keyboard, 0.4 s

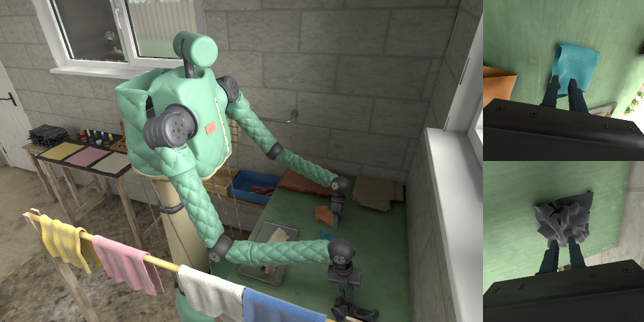R 341 1038 677, 19 97 -16, 90 -24 -37, 19. L 413 1094 1091, -12 90 -42, -41 -43 -80, 18. Base. Camera 1974, -3 53 85, 100 6 0

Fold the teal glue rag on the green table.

L> a7 r23 s14 i12 l7
